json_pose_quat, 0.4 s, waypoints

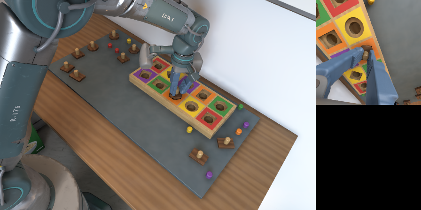R 543 -200 75, -1 2 -100, -61 79 2, 15. Base. Camera 17 -361 659, 58 24 -78, 48 -88 9
{"arm": {"position": [0.543, -0.200, 0.075], "rotation": [0.002, 0.322, -0.947, -0.009], "gripper": 0.015}, "base": [0.000, 0.000, 0.000]}

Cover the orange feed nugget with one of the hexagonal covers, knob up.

{"arm": {"position": [0.543, -0.198, 0.075], "rotation": [0.003, 0.322, -0.947, -0.007], "gripper": 0.012}}
